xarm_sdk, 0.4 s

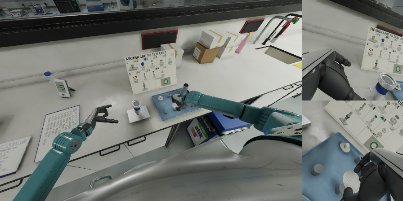R 432 -324 62, 0 0 -100, 100 0 0, 24, tips 16 19 106, 17 73 107, 6 43 69. L 435 81 174, 17 -85 -50, -98 -19 0, 72, tips 15 12 123, 16 -106 124, 6 -44 74. Base. Camera 92 -25 653, 59 -20 -78, -33 -95 0
right.set_servo_cartesian([432.3, -324.2, 61.7, 179.8, 0.2, 90.0])
right.set_gripper_position(212)
right.move_thumb(16.4, 19.5, 105.9)
right.move_index(16.5, 73.4, 106.9)
right.move_middle(6.2, 43.5, 69.2)
left.set_servo_cartesian([434.8, 80.6, 173.7, 179.9, -60.2, -78.8])
left.set_gripper_position(638)
left.move_thumb(15.2, 12.3, 123.0)
left.move_index(15.6, -105.5, 123.8)
left.move_middle(6.1, -43.9, 74.4)
base.move(0.0, 0.0, 0.0)

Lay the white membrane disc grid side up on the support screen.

right.set_servo_cartesian([450.9, -256.3, 121.8, 180.2, 0.1, 91.7])
right.set_gripper_position(203)
right.move_thumb(16.2, 20.0, 105.6)
right.move_index(16.5, 72.2, 106.6)
right.move_middle(6.2, 43.5, 69.1)
left.set_servo_cartesian([435.1, 80.6, 173.5, 179.9, -60.1, -78.7])
left.set_gripper_position(634)
left.move_thumb(15.1, 11.9, 123.1)
left.move_index(15.8, -105.7, 124.2)
left.move_middle(6.1, -43.9, 74.3)
